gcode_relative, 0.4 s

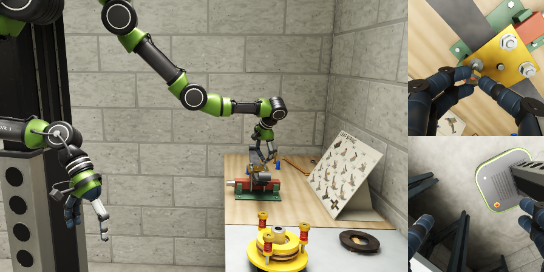R 194 -233 1017, -1 1 -100, -94 35 1, 103, tips 0 -61 145, 12 59 147, -12 59 147. L 600 482 1016, 9 1 -100, -82 57 -7, 6, tips 0 11 144, 12 -14 146, -12 -9 145. Base. Camera 648 -903 1435, -22 95 -23, 97 23 1

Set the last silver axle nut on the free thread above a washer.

T1 G91 G1 X0.0 Y0.0 Z0.0 A0.0 B0.0 C0.0 S103.1
T2 G91 G1 X0.1 Y0.0 Z-15.3 A0.0 B0.0 C0.0 S0.0
